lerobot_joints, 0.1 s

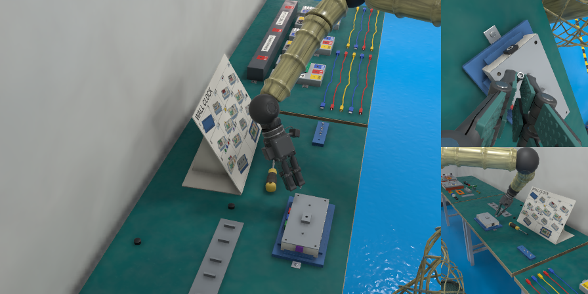R joints 87 39 61 104 -63 -62 11, 574 -88 99, -47 26 -84, -49 71 50, 8. Torso joints 823. Base. Camera 480 1161 1105, 20 -79 -58, -97 -25 0
{"j1.pos": 87.2, "j2.pos": 38.8, "j3.pos": 61.3, "j4.pos": 103.7, "j5.pos": -63.0, "j6.pos": -62.4, "j7.pos": 11.4, "grip.pos": 7, "t1.pos": 822.5, "forward.pos": 0.0, "left.pos": 0.0, "turn_left.pos": 0.0}

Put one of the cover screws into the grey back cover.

{"j1.pos": 86.2, "j2.pos": 39.9, "j3.pos": 60.4, "j4.pos": 101.3, "j5.pos": -58.2, "j6.pos": -59.1, "j7.pos": 29.3, "grip.pos": 0, "t1.pos": 831.3, "forward.pos": 0.0, "left.pos": 0.0, "turn_left.pos": 0.0}
